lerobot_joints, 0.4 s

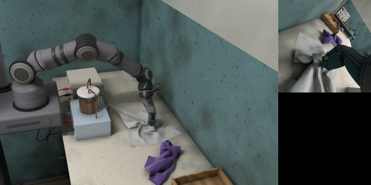R joints 18 63 24 72 114 -69 -53, 560 -130 38, 0 0 -100, -9 -100 0, 0, tips 13 31 105, 19 41 105, 2 40 103. Torso joints 582. Base. Camera 139 -1168 836, 28 82 -50, 95 -31 4
{"j1.pos": 17.7, "j2.pos": 62.5, "j3.pos": 23.9, "j4.pos": 71.8, "j5.pos": 114.3, "j6.pos": -68.8, "j7.pos": -52.9, "grip.pos": 0, "thumb_x.pos": 12.9, "thumb_y.pos": 31.3, "thumb_z.pos": 105.0, "index_x.pos": 18.6, "index_y.pos": 41.4, "index_z.pos": 105.3, "middle_x.pos": 2.4, "middle_y.pos": 39.9, "middle_z.pos": 103.4, "t1.pos": 582.5, "forward.pos": 0.0, "left.pos": 0.0, "turn_left.pos": 0.0}

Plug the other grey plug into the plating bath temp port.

{"j1.pos": 17.4, "j2.pos": 63.8, "j3.pos": 23.7, "j4.pos": 70.4, "j5.pos": 114.1, "j6.pos": -68.6, "j7.pos": -53.0, "grip.pos": 0, "thumb_x.pos": 18.9, "thumb_y.pos": 71.9, "thumb_z.pos": 80.0, "index_x.pos": 14.0, "index_y.pos": 14.6, "index_z.pos": 89.0, "middle_x.pos": 4.7, "middle_y.pos": 31.0, "middle_z.pos": 97.6, "t1.pos": 582.4, "forward.pos": 0.0, "left.pos": 0.0, "turn_left.pos": 0.0}
